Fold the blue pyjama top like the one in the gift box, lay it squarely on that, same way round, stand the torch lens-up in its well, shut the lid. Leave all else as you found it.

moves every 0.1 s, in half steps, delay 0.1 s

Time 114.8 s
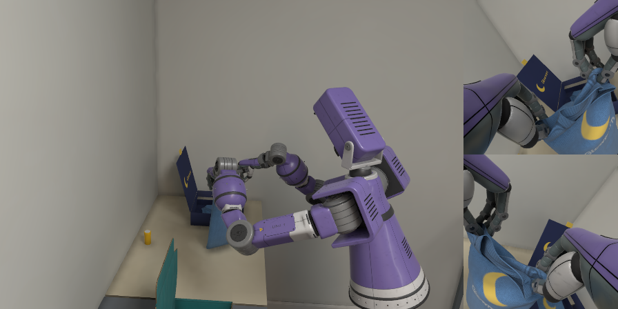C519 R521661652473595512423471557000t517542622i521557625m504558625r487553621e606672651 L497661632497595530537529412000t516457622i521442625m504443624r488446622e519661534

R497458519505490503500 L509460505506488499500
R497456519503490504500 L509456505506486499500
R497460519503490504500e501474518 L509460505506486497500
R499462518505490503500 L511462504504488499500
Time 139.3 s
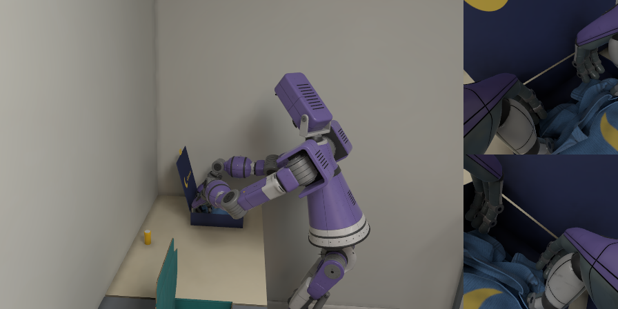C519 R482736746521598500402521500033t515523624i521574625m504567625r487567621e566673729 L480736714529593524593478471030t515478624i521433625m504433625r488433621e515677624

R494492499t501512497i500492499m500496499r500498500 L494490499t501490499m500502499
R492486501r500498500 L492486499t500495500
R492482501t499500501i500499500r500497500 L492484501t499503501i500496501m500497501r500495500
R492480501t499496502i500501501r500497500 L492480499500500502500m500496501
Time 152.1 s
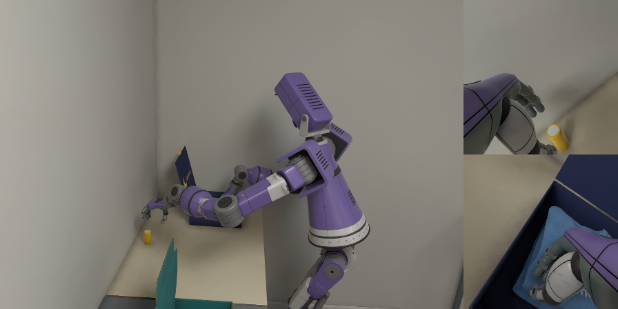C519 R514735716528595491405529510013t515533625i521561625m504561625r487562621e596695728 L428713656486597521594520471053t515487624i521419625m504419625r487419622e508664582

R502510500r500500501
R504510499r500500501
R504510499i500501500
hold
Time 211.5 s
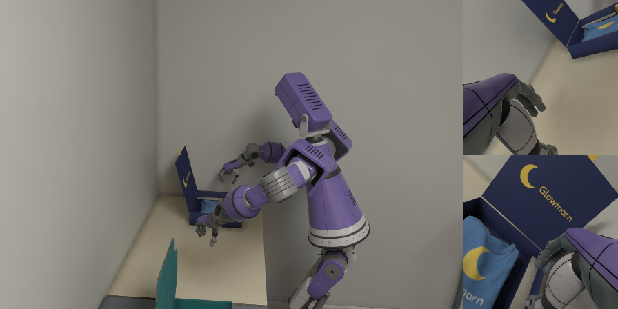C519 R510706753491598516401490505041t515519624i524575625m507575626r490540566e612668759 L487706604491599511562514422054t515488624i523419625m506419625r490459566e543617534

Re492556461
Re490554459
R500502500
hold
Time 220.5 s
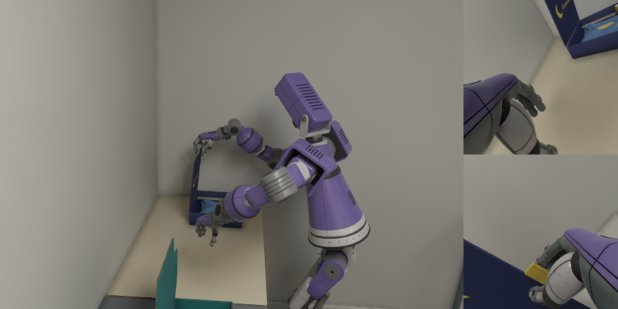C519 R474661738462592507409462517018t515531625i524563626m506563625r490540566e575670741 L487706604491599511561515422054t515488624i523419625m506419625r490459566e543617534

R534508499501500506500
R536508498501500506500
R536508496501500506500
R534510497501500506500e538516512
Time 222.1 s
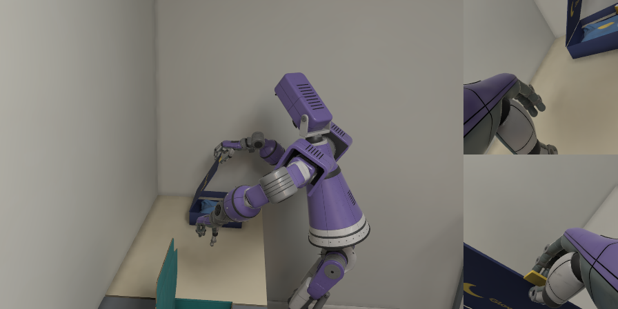C519 R499670737449585510416448515018t515531625i524563626m506563625r490540566e604685745 L487706604491599511561515422054t515488624i523419625m506419625r490459566e543617534

R518510499
R516512500500500502500
R516512500501500504500
R514510498
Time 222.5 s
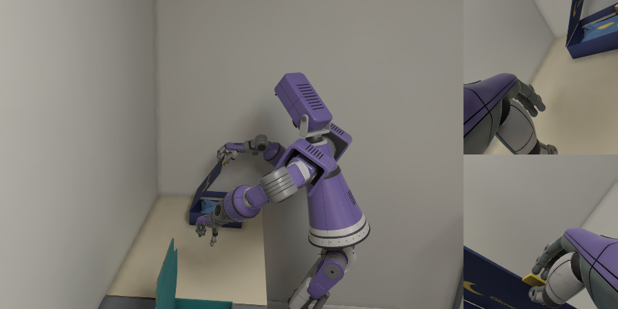C519 R502672736447584510417446515018t515531625i524563626m506563625r490540566e609686744 L487706604491599511561515422054t515488624i523419625m506419625r490459566e543617534

R508504499
hold
hold
R506504499500500502500
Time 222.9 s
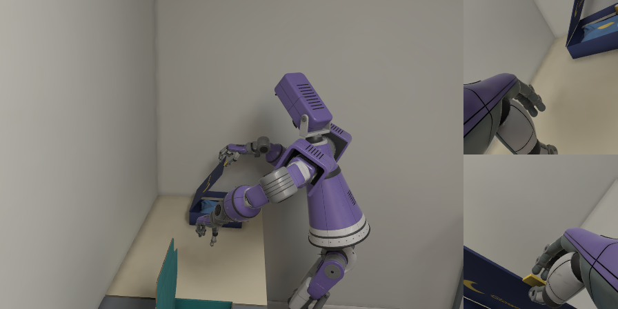C519 R504673736446584510418445515018t515530625i524563626m506563625r490540566e611687744 L487706604491599511561515422054t515488624i523419625m506419625r490459566e543617534

R512508500
R516512500500500502500
R516512500501500504500
R516514498
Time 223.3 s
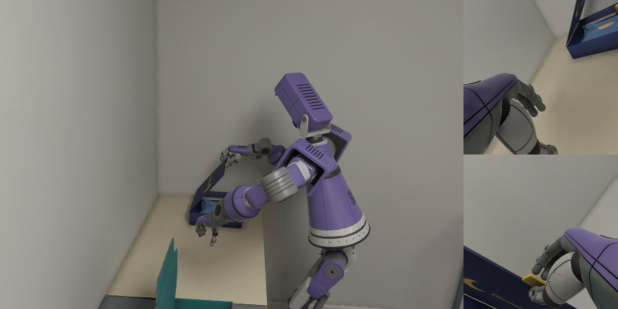C519 R506674736445583510419444515018t515530625i524563626m506563625r490540566e614688744 L487706604491599511561515422054t515488624i523419625m506419625r490459566e543617534

R516514500501500504500
R518516499501500504500
R520518497501500504500
R522520499501500506500
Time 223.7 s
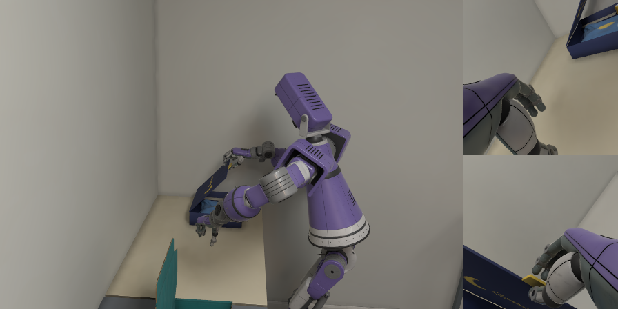C519 R510678736442581511421441515018t515530625i524563626m506563625r490540566e622690742 L487706604491599511561515422054t515488624i523419625m506419625r490459566e543617534

R524522498501500506500
R524526498501500506500
R524526498501500506500
R526528498501500506500
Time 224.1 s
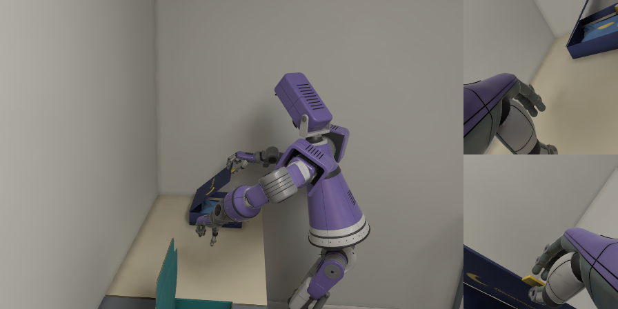C519 R514682735439578511423438514018t515530625i524563626m506563625r490540566e628691739 L487706604491599511561515422054t515488624i523419625m506419625r490459566e543617534

R526528498501500508500
R524532496501500508500
R524532496501500506500
R522534499501500506500
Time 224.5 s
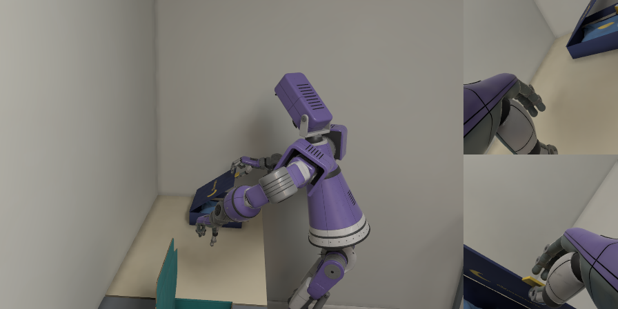C519 R520689735434575512427433513018t515530625i524563626m506563625r490540566e640693733 L487706604491599511561515422054t515488624i523419625m506419625r490459566e543617534

R522534499501500508500
R522536499501502508500
R522536499501500506500
R518534499503500506500
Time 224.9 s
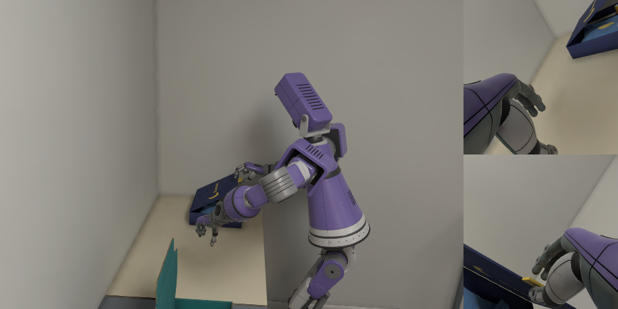C519 R524695735431571513430430513018t515530625i524563626m506563625r490540566e646694727 L487706604491599511561515422054t515488624i523419625m506419625r490459566e543617534

R516532500503500508500
R516534498501500506500
R514532498501500506500
R512530500501500506500
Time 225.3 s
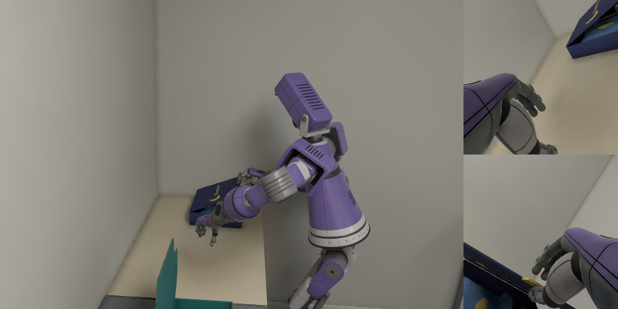C519 R528702734427567513434426512018t515530625i524563626m506563625r490540566e653695720 L487706604491599511561515422054t515488624i523419625m506419625r490459566e543617534

R512530500501500506500
R512530498501500506500
R510530498501500506500
R510532498501500506500
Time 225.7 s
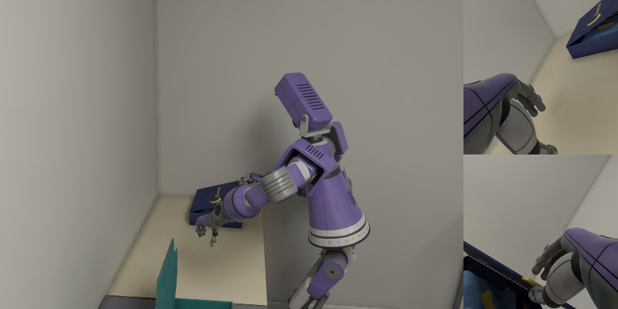C519 R530709734424564514437423511018t515530625i524563626m506563625r490540566e655696715 L487706604491599511561515422054t515488624i523419625m506419625r490459566e543617534

R508530501
R508530501501500504500
R506528499501500506500
R506528499
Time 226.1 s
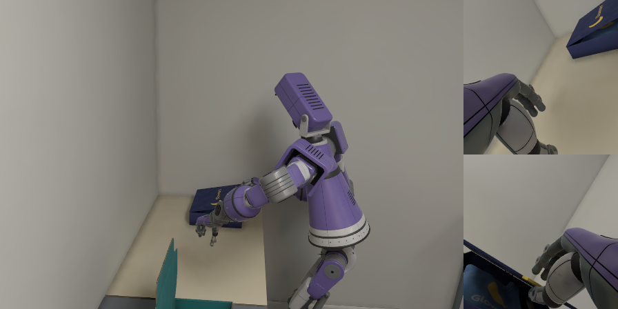C519 R531715734422561514440421511018t515530625i524563626m506563625r490540566e656697712 L487706604491599511561515422054t515488624i523419625m506419625r490459566e543617534

R506528499501500504500
R504526499501500504500
R504524499501500504500
R502520500501500504500
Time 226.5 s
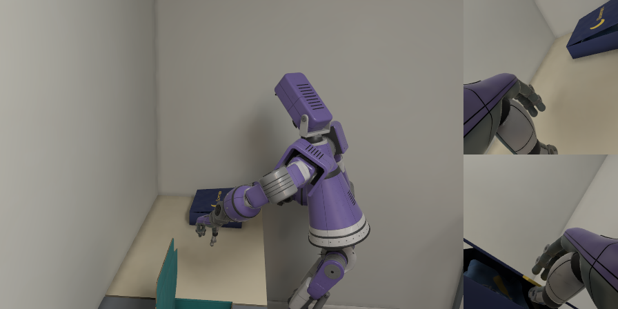C519 R532719734421559515442419511018t515530625i524563626m506563625r490540566e655697710 L487706604491599511561515422054t515488624i523419625m506419625r490459566e543617534

R502518500
R502516500501500504500
R502516500
R502514500500500502500
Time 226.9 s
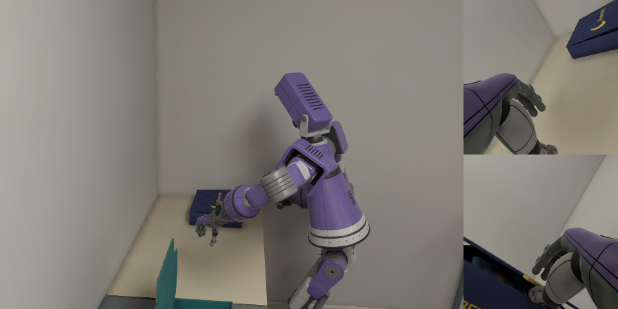C519 R533723734419557515444418510018t515530625i524563626m506563625r490540566e654699708 L487706604491599511561515422054t515488624i523419625m506419625r490459566e543617534

R500514500500500502500
R500514500
R500514500500500502500
R502512500
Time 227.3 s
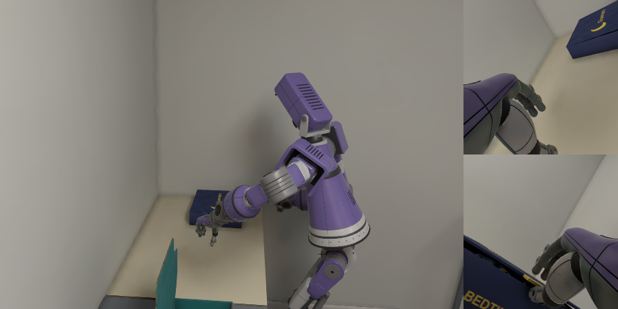C519 R533726734418555515445417510018t515530625i524563626m506563625r490540566e653699707 L487706604491599511561515422054t515488624i523419625m506419625r490459566e543617534

R502510500500500502500
R500508500
R500508500500500502500
R500508500
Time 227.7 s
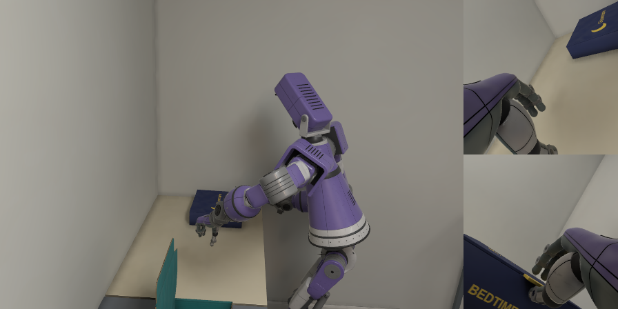C519 R533728734417554515447416510018t515530625i524563626m506563625r490540566e653700706 L487706604491599511561515422054t515488624i523419625m506419625r490459566e543617534

R500506500
hold
hold
hold
R506500499t500499500i500501500m500501500 L502500500t500502500i500498500m500498500
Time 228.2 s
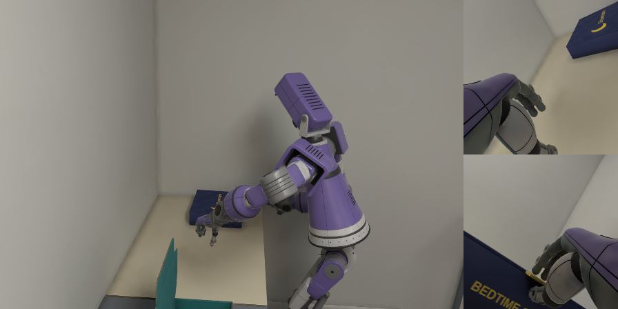C519 R533729734417554515447416510018t515530625i524563626m506563625r490540566e652700706 L487706604491599511561515422054t515488624i523419625m506419625r490459566e543617534

R512500498t500498500i500502500m500502500 Lt500503500m500497500
R518500497t500497500i500503500m500503500 L504498497t500503500i500497500m500496500
R520498497t500498500i500502500m500502500 L506496497
R522498499t500497500i500502500m500502500 L506496497t500503500i500497500m500497500
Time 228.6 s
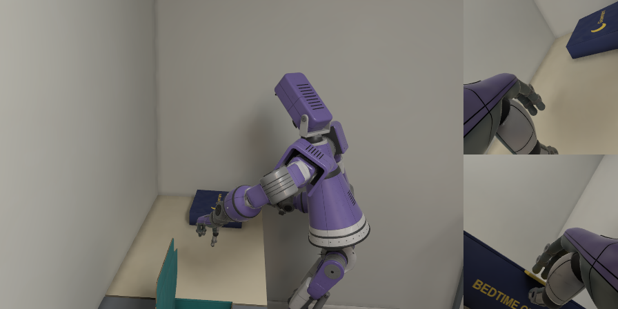C519 R536729733417554515447416510024t515528625i524566626m506566625r490540566e655699705 L488706604491599511562514423060t515490624i523416625m506415625r490459566e544616534

R526500498t500498500 L506496499
R526500496t500497500i500503500m500503500 L506496499t500504500i500496500m500497500
R526500496t500499500i500502500m500502500 L508494497t500502500i500498500m500498500
R524498496t500497500i500503500m500503500 L508494497t500504500i500496500m500496500
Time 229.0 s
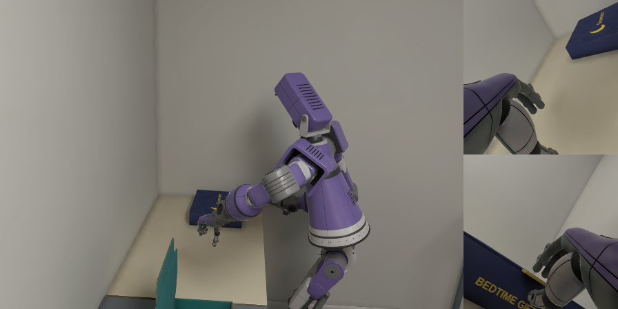C519 R541729733417554515447416510029t515525625i524569626m506569625r490540566e659697704 L489705604491599511561515422067t515494624i523412625m506412625r490459566e545615534

R522500497t500498500 L508494497t500502500i500498500m500498500
R520498497t500494500i500505500m500505500 L510496497t500504500i500496500m500496500
R520496497t500498500i500501500m500501500 L510494497t500502500i500499500m500498500
R520492497t501494500i500506500m500506500 L510494497t500504500i500497500m500496500
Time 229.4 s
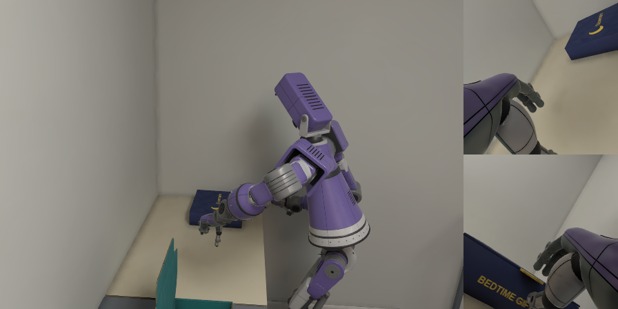C519 R546728732417554515447416510037t514521625i524572626m506573625r490540566e663695703 L491704603490599511561515422074t515497624i523409625m506409625r490459566e546613533

R519490495500500498500t501499500i500501500m500501500 L510494497t500502500m500498500
R519488495t500494500i500507500m500507500 L510494497t500504500i500496500m500497500
R519486493499500496500t500499500i500501500m500501500 L508494497t500502500i500498500
R519484493499498496500t500493500i500506500m500506500 L508494497t500504500i500496500m500496500
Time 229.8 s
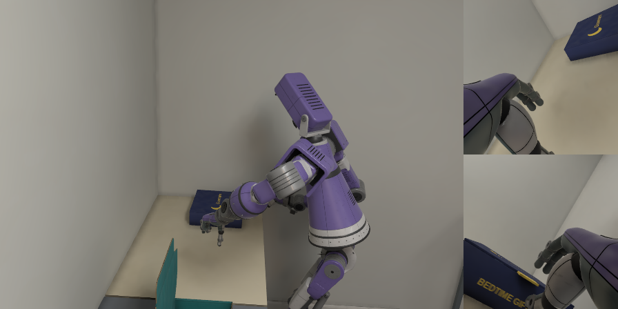C519 R550726731418556515445417510046t515517625i524577626m506578626r490540566e667691702 L493702602491599511561515423081t515501624i523405625m506405625r490459566e548612533

R519482493499498496500t500498500i500501500m500501500 L509494495t500502500i500498500m500498500
R517480493t500493500i500506500m500506500 L510494497t500504500i500496500m500496500
R517480493499500496500t500499500i500501500m500501500 L508496497t500502500i500498500m500498500
R517480495t500494500i500506500m500506500 L508496497t500503500i500497500m500496500
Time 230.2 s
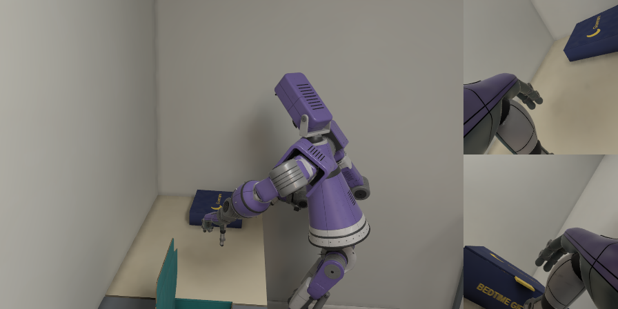C519 R553722730419557514443418510055t515512625i524581626m506581626r490540566e671688703 L495701601490599511562515423088t515505624i524401625m506402625r490459566e550610533

R515480494499498496500t500498500i500502500m500502500 L508496497m500498500
R513480494499498496500t500493500i500507500m500507500 L508494497t500503500i500497500m500496500
R513482494499498496500t500498500i500502500m500502500 L506496497m500498500
R512484496t500493500i500507500m500507500 L506496497t500503499i500497500m500496500
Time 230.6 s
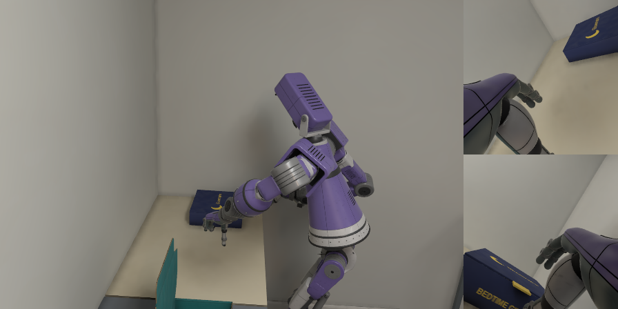C519 R557718728421560513440420509066t515507625i524587626m507587626r490540566e676683703 L496700601490599511561515423096t515509624i524398625m506398625r490459566e551608533

R510486497499500496500t500497500i500503500m500503500 L506498499m500498500
R508486497t500492500i499508500m500508500 L506498499t500503499i500497499m500497500
R506490497500500498500t500488500i499511500m500511500 L504498499m500498500
R504494497t500485498i499511499m500515499
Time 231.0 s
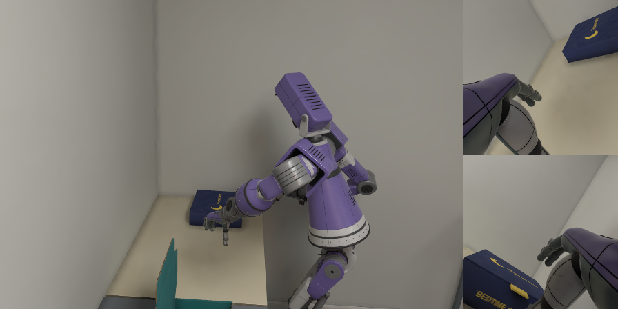C519 R558715727422562513439421510079t515500625i524594626m507594626r490540566e678681703 L497700600491599511561515422096t515511623i524395624m507395625r490459566e552608533

Ri500509498
Rm500505500
hold
hold
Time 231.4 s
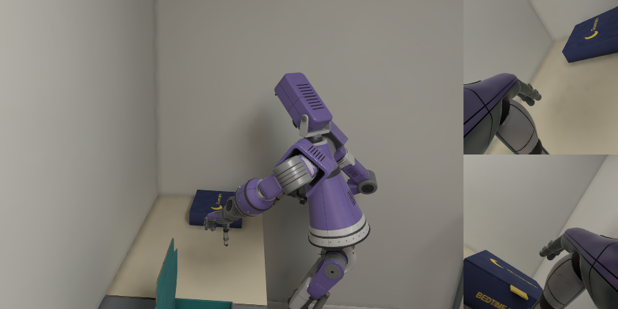C519 R559715727423562513439422510096t515488623i523604625m507606625r490540566e678681703 L497700600491599511561515422096t515512623i524394624m507394625r490459566e552607533

hold
hold
hold
hold
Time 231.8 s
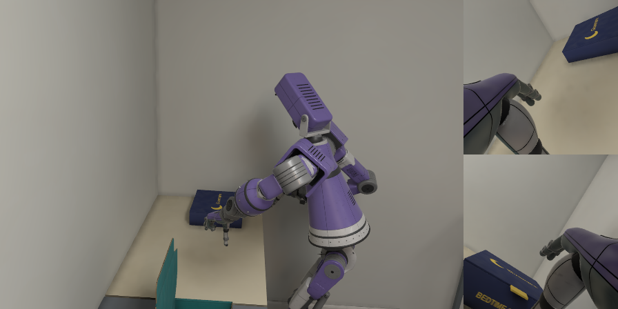C519 R559715727423562513439421510096t515487623i523604625m507606626r490540566e678681703 L497700600491599511561515422096t515512623i524394624m507394625r490459566e552607533

hold
hold
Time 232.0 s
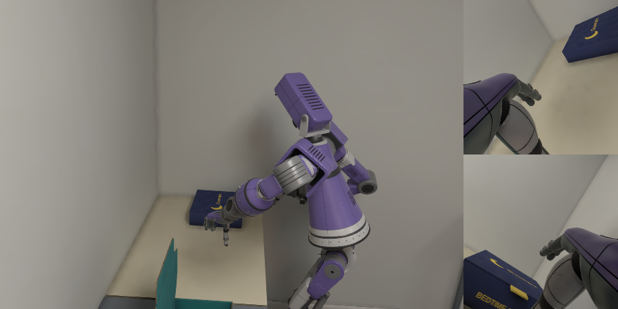C519 R559715727422562513439421510096t515487623i523604625m507606626r490540566e678681703 L497700600491599511561515422096t515512623i524394624m507394625r490459566e552607533

hold
hold
hold
hold
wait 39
done
